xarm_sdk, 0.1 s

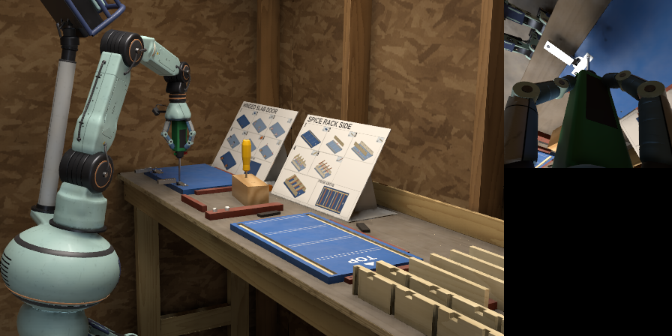R 357 261 155, 0 -3 -100, 99 13 0, 39, tips 0 -25 145, 26 14 145, -25 15 146. Base. Camera -548 -1992 548, 46 87 -19, 88 -47 0
arm.set_servo_cartesian([356.7, 261.1, 155.2, 179.9, 1.5, 97.4])
arm.set_gripper_position(236)
arm.move_thumb(0.0, -24.9, 144.9)
arm.move_index(25.7, 13.8, 144.6)
arm.move_middle(-25.2, 14.7, 145.7)
base.move(0.0, 0.0, 0.0)

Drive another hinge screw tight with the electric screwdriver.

arm.set_servo_cartesian([356.3, 260.3, 158.0, 179.6, 1.1, 105.4])
arm.set_gripper_position(149)
arm.move_thumb(1.0, -6.9, 136.9)
arm.move_index(-18.1, 7.3, 118.2)
arm.move_middle(10.8, -7.3, 120.7)
base.move(0.1, -0.1, 0.0)
